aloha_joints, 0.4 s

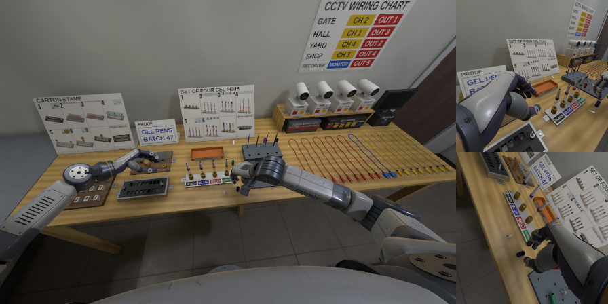R joints 31 44 -56 121 34 -65 27, 452 -98 73, 0 1 -100, 79 61 1, 24, tips 15 27 124, 24 66 125, 6 67 125, -10 40 66, -21 39 59. L joints 15 60 -26 99 118 -35 -19, 532 241 154, 3 -73 -68, -92 25 -30, 24, tips 15 -27 124, 21 -66 126, 4 -66 126, -12 -67 122, -27 -69 109. Torso joints 726. Base. Head -7 49. Camera 128 -9 655, 66 -8 -75, -12 -99 0
[0.254, 1.047, -0.461, 1.724, 2.057, -0.605, -0.340, 0.25, 0.015, -0.027, 0.124, 0.021, -0.066, 0.126, 0.004, -0.066, 0.126, -0.012, -0.067, 0.122, -0.027, -0.069, 0.109, 0.543, 0.760, -0.975, 2.113, 0.600, -1.127, 0.463, 0.25, 0.015, 0.027, 0.124, 0.024, 0.066, 0.125, 0.006, 0.067, 0.125, -0.010, 0.040, 0.066, -0.021, 0.039, 0.059, 0.726, 0.000, 0.000, 0.000, -0.120, 0.849]

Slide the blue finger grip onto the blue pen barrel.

[0.254, 1.047, -0.461, 1.724, 2.056, -0.605, -0.340, 0.25, 0.015, -0.027, 0.124, 0.021, -0.066, 0.126, 0.004, -0.066, 0.125, -0.012, -0.067, 0.122, -0.027, -0.069, 0.109, 0.503, 0.743, -0.996, 2.043, 0.563, -1.056, 0.443, 0.26, 0.015, 0.027, 0.124, 0.024, 0.066, 0.125, 0.006, 0.067, 0.125, -0.010, 0.040, 0.066, -0.021, 0.039, 0.059, 0.726, 0.000, 0.000, 0.000, -0.119, 0.849]
